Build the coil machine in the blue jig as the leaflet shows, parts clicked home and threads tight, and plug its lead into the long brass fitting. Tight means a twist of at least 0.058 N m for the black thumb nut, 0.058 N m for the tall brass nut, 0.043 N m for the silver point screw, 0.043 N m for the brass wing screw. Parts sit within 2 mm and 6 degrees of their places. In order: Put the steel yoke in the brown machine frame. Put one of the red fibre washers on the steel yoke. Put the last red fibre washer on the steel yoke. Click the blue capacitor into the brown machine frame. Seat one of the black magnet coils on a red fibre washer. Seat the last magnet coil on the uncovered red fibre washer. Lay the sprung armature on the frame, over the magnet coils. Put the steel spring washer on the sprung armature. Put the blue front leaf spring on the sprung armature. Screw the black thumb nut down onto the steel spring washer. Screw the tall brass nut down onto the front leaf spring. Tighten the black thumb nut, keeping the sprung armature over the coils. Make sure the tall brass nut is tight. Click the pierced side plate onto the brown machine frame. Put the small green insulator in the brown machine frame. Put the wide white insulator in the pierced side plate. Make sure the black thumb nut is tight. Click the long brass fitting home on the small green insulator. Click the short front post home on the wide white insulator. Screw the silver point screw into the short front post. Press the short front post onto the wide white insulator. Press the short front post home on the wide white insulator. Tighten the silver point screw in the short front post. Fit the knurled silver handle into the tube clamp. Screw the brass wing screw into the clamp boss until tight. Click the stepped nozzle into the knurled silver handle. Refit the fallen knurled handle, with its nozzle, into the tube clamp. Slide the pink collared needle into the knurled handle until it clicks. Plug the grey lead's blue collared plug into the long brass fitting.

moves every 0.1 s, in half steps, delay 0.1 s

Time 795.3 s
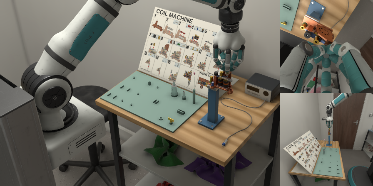C536 R565724584500600499540499408006t500490645i510497645m506509646r493509646l489496645e483621539

R500524498
R500526498
hold
R500526500
hold
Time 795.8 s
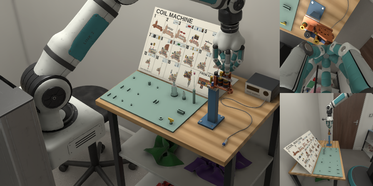C536 R565724584501600499540499408006t500490645i510496645m506509646r493509646l489496645e483621540

hold
hold
hold
R500520500
R500514500
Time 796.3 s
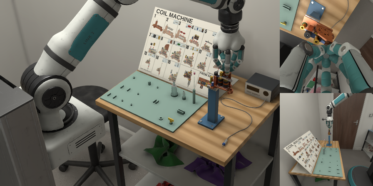C536 R565724584501600499540499408006t500490645i510497645m506509646r493509646l489496645e483621540

R500508498
R500502498
R500498498
R498494498
R498494498
